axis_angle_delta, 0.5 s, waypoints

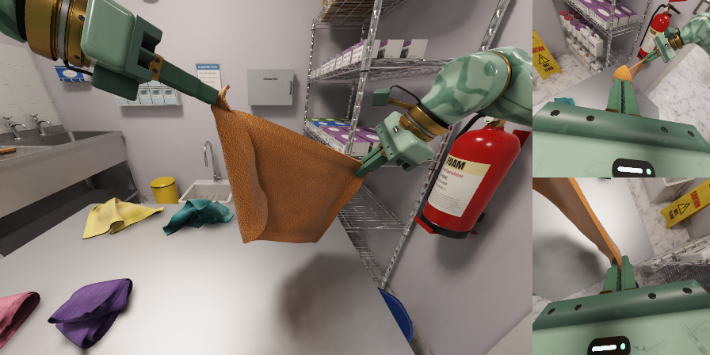R 604 -214 1089, 41 41 -82, 91 -20 35, 3. L 515 85 1245, 57 -70 -43, -77 -63 0, 3. Base. Head 0 25. Camera 233 0 1244, 91 0 -42, 0 -100 0

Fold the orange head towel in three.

right position: 2.6 -3.7 4.0; rotation: -0.68 -0.25 0.69 17.5; gripper: 0.5
left position: -3.1 -2.5 -5.8; rotation: 0.41 0.36 -0.84 5.9; gripper: 0.1
base: 0.0 0.0 0.0
